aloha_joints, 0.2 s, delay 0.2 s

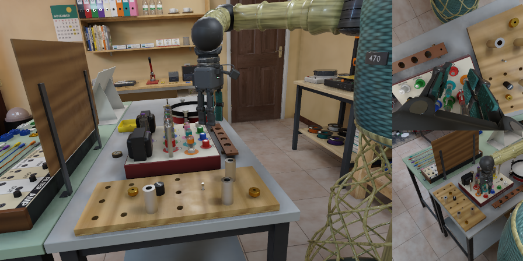R joints 98 52 75 129 -91 -81 113, 559 -162 157, 0 -1 -100, 60 80 -1, 38. Torso joints 678. Base. Camera 658 527 361, -7 -94 -33, -99 10 -6
[1.717, 0.913, 1.316, 2.258, -1.588, -1.416, 1.978, 0.34, 0.678, 0.000, 0.000, 0.000]

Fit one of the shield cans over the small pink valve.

[1.709, 0.722, 1.349, 2.255, -1.571, -1.408, 1.909, 0.34, 0.678, 0.000, 0.000, 0.000]
